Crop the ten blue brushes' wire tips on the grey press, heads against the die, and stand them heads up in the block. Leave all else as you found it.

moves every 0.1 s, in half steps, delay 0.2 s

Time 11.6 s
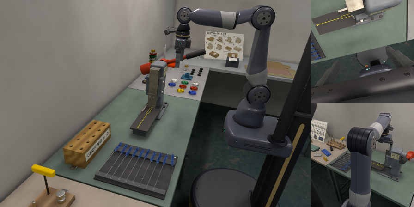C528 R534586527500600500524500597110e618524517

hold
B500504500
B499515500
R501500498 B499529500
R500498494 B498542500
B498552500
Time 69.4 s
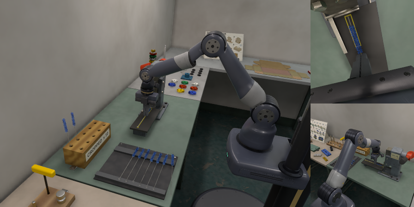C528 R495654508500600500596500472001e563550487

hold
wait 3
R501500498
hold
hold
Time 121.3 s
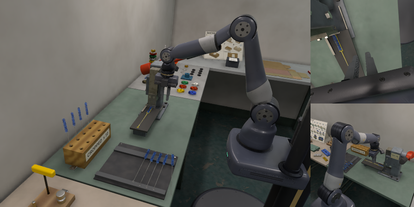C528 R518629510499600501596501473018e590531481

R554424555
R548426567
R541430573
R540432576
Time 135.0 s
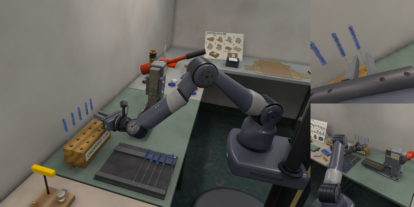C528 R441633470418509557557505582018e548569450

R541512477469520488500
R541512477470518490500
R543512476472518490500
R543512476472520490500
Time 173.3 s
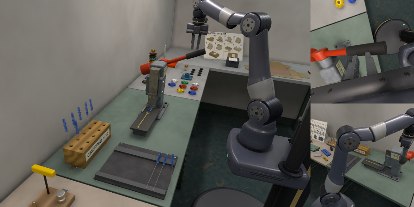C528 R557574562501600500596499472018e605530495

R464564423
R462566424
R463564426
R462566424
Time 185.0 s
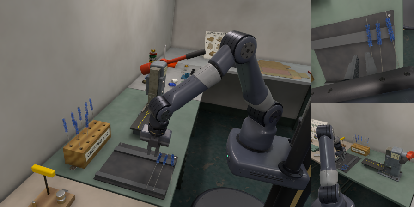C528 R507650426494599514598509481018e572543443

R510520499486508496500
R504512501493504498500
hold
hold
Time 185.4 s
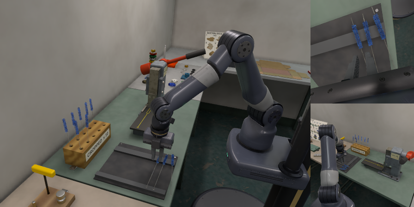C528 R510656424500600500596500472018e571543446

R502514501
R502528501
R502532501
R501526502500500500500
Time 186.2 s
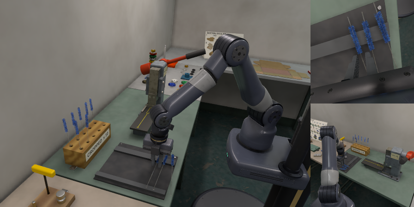C528 R511663424500600500596500472018e568546445

R502498501500500500482
hold
hold
hold
hold
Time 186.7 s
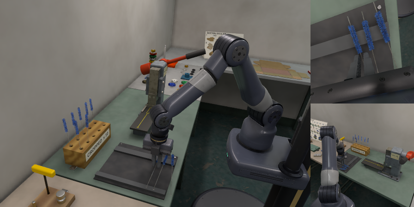C528 R510663424500600500596500472005e567546445

hold
R501480502
R501460504
R500442515
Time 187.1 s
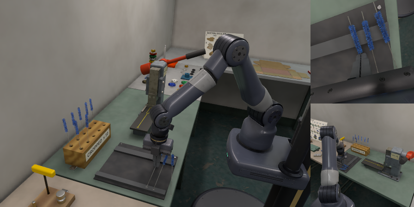C528 R511663424500600500596500472001e567546445

R496434528
R490450555
R485476580
R482492598
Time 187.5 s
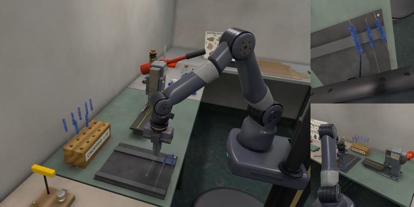C528 R509650429500600500596500472001e573541449

R481500604
R480502604
R480502604
R480502604
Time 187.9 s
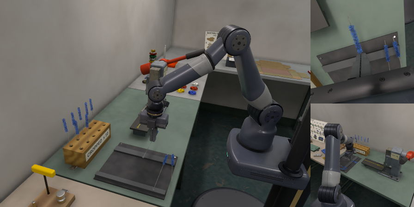C528 R506649447500600500596500472001e572540458

R480504604
R480504604502500499500
R480502604
R481502604
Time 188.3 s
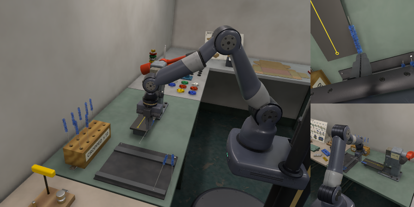C528 R500650470500600500596500472001e569542468

R483502603
R487508596502500501500
R495512585
R503514564
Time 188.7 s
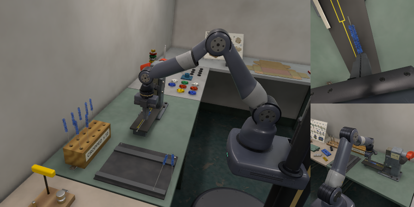C528 R495651496501600500596500472001e565547479

R508514541
R506508519
hold
R502498499
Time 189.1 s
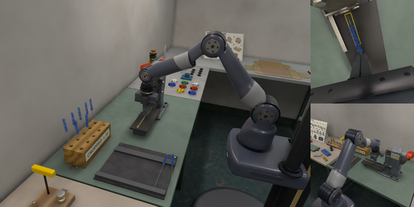C528 R495654508500600501596500472001e563550486

hold
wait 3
R501498498
hold
hold
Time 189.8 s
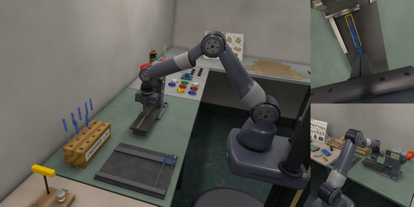C528 R495654508500600501596500472001e563550486

hold
R503500503
R504500507
R505500511
R505500511
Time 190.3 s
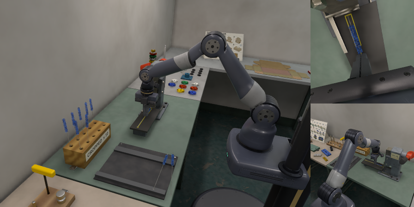C528 R495654509500600501596500472001e563550486

R505500511
R505498511
R506498513
R503498511
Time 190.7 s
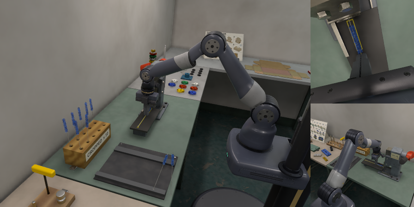C528 R496654511500600501596500472001e563551487

R505498511
R504498507
R503498503
hold
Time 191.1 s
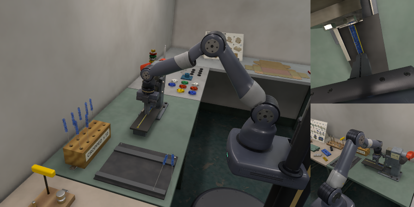C528 R496654513500600501596500472001e564551489

hold
R502498501500500500517
hold
R502496501
R502494499
R502478499
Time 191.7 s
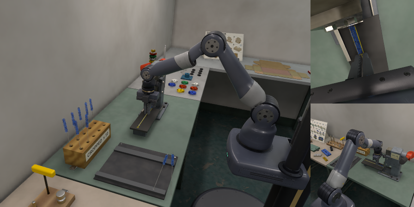C528 R497654514500600501596500472011e564551489

R508462498
R531446493
R557438487
R573432484
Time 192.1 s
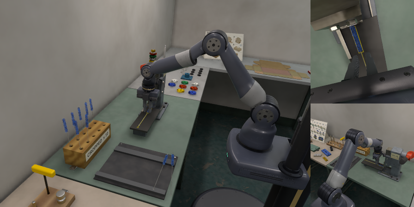C528 R497650513500600501596500472018e566549488

R579430484
R582426488
R580426494
R576424510
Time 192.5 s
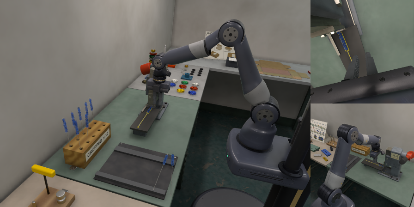C528 R512635510500600501596500472018e581536483

R573422526
R563422541498500499500
R555424556
R548428567
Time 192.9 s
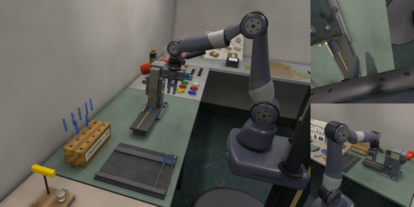C528 R528619512500600501596501472018e599527479

R541430573
R538432576
R538432578
R540432576
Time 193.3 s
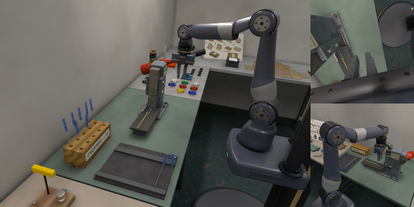C528 R539603526500600500596500472018e606525479

R538432576
R538434576
R538436576
R540442576
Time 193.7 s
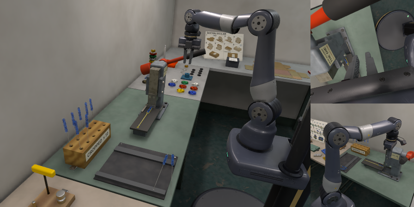C528 R546589541500600500596500472018e607526484

R539452574
R531480555
R525510534
R526538511
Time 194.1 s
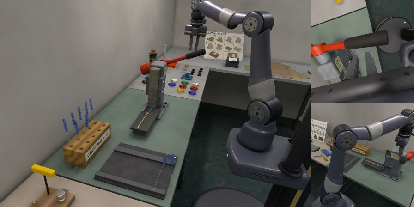C528 R556574560500600500596500472018e605529494

R530560495
R533584492
R531596493500500500500
R522598495
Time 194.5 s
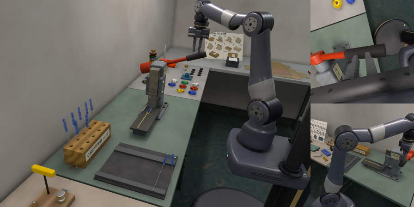C528 R560579564500600500596500472017e607529494

R514592498
R506584500
R501576502
R499576502
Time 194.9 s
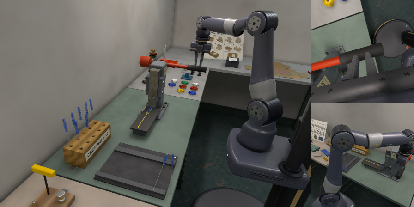C528 R565600563500600500596500472017e609528492

R495580504
R495568504
R495556504
R501528502
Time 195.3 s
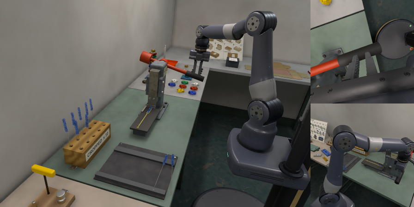C528 R565611563498600501596502472017e608529494

R502516501
hold
hold
R506496500
R510472499
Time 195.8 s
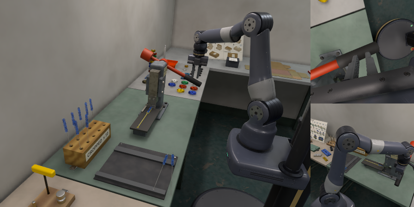C528 R564617563499600500596501472018e607530496

R512440498
R510416499
R501400502
R491398505
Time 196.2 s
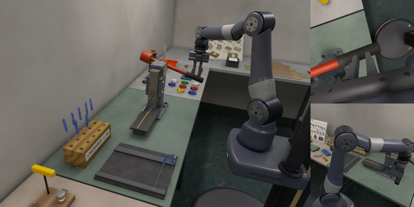C528 R565609563499600500596501472017e608529494

R478402509
R470408511
R469426509
R471450501
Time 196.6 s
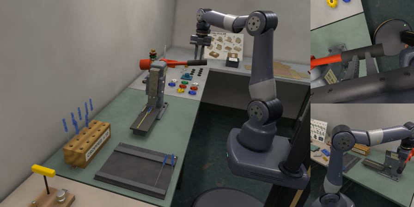C528 R563586563500600499596500472018e609528493

R470478478
R468504449
R466530431
R464552423
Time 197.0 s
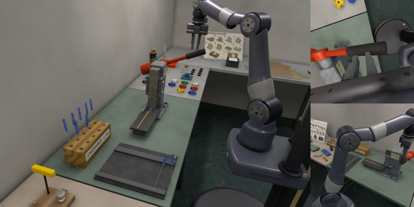C528 R557574562500600500596500472018e605530495

R462564424
R464566423
R464566423
R462566424
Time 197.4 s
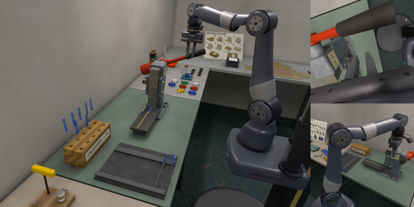C528 R549585547500600500596500472018e607527486

R463566426
R463566426
R461568426
R460568431
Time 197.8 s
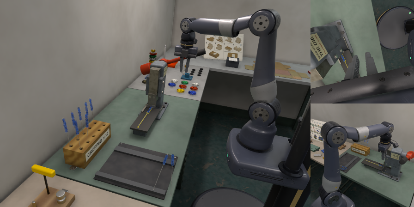C528 R541600530500600500596500472018e607525480

R452568439
R443572450
R435574465
R430572482
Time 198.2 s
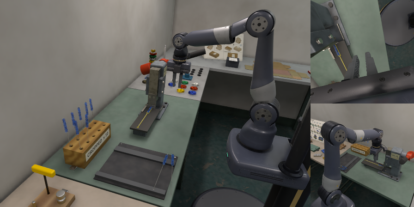C528 R531615515500600501596500472018e601527478

R424572496
R421568507
R421566516
R424564519
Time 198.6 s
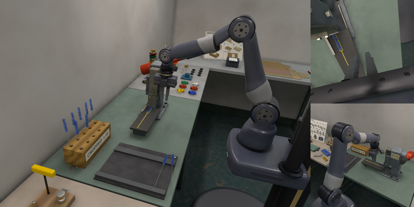C528 R515632509501600500596499472018e584534482

R442562516
R461558510
R483546505
R496534501
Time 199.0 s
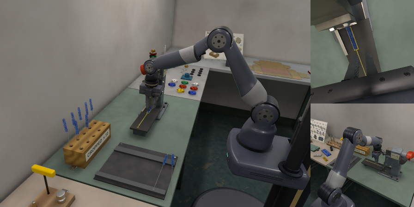C528 R499646512501600500596499472018e568546487

R502516501
hold
hold
R502498499500500500482
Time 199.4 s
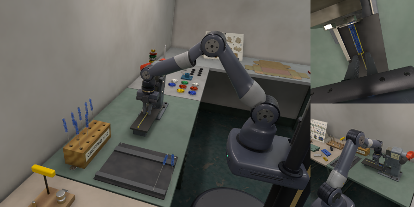C528 R496654513500600500596500472018e564551489

hold
hold
hold
hold
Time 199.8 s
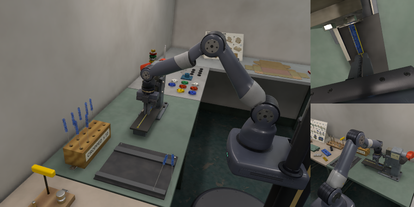C528 R496654513500600500596500472002e563551489

hold
R498494486
R492490473501500502500
R488482468505496503500
R485476471512492505500
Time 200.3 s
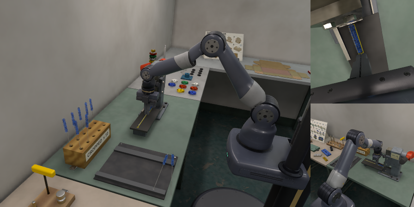C528 R496654513500600500596500472001e563551488

R480464468521488508500
R475456466526484509500
R472452463528480510500
R470452463528480510500
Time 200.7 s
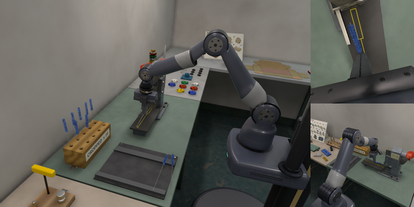C528 R493650506497600507597504476001e565547482

R469450461528482510500
R469452461529482512500
R469456459529480512500
R469462459528480510500
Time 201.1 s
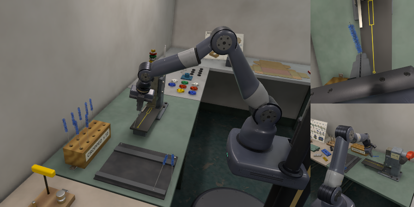C528 R486640498487596527599515492001e568543472

R466468458528482510500
R466472456528482510500
R465476454529480512500
R465478454529480512500
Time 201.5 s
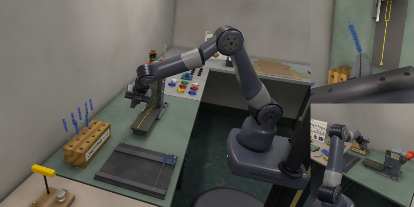C528 R478630487473585546596524513001e569542464

R465480452528480510500
R464480450528482510500
R465480452528482510500
R465480452529480512500
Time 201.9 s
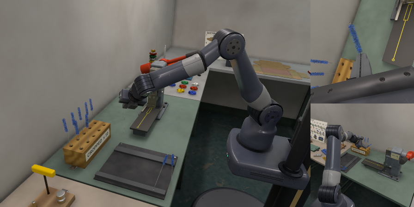C528 R471626478460572557591527531001e567544456

R465478452529480512500
R466478450528480510500
R466478450528482510500
R466478452529482512500
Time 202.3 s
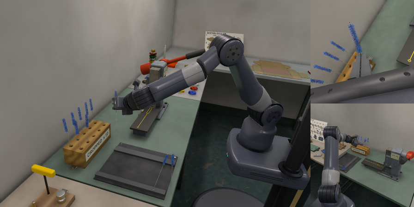C528 R462621465444552564582525551001e564548448

R466478450529480512500
R466478450528480510500
R466480456528480510500
R463482467529480512500
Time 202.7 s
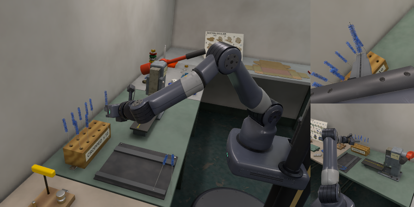C528 R454616454431533565572518567001e561553442

R462490486529482512500
R465498500526482511500
R471502509521486508500
R482502510514490504500
